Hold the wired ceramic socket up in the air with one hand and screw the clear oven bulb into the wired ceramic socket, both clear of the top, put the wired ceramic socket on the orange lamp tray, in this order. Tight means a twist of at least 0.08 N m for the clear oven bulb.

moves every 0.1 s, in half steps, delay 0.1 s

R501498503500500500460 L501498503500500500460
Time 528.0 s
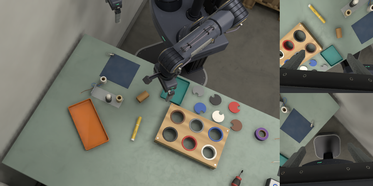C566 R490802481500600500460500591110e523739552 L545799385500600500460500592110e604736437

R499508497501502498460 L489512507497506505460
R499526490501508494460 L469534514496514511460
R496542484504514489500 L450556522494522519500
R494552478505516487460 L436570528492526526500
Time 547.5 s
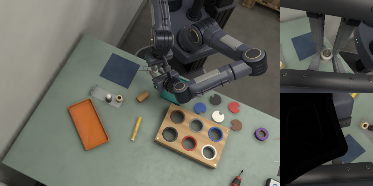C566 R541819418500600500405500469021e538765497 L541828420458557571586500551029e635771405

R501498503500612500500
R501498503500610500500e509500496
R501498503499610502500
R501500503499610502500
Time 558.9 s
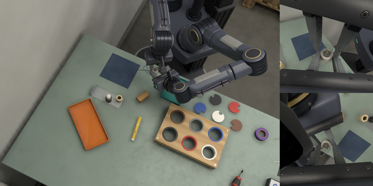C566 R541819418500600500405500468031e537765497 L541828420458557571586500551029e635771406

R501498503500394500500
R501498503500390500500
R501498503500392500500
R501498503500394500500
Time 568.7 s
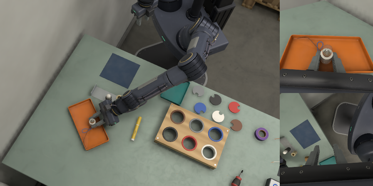C566 R525797465500600500576500565036e539735543 L470858363424557470463500593029e573775400

L501498503
hold
hold
L507486504
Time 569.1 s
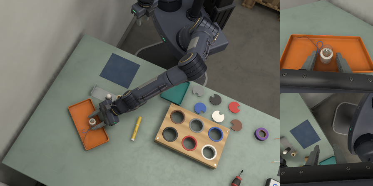C566 R525797465500600500576500565036e539735543 L470859364424557470463500593050e573775400

L518466508
L531448513
L538436517
L537432516
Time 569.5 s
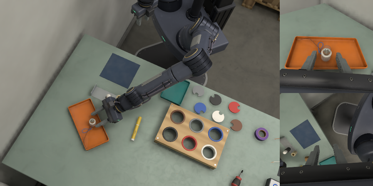C566 R525797465500600500576500565036e539735543 L474852365424557470463500593050e577770402

L531436513
L522456510
L510480506
hold
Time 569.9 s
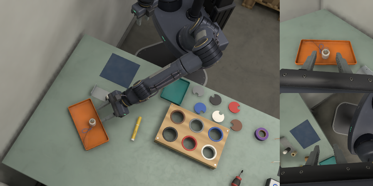C566 R525797466500600500576500565036e539735543 L480840368424557470463500593050e584760407

hold
hold
hold
hold
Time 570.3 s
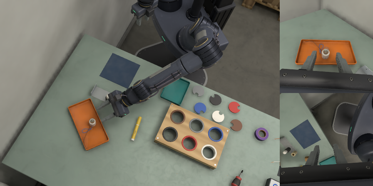C566 R525797465500600500576500565036e539735543 L480840368424557470463500593050e584759407

hold
hold
hold
hold
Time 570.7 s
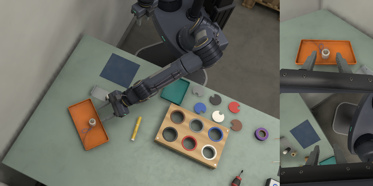C566 R525797465500600500576500565036e539735543 L480840368424557470463500593050e584759407

done
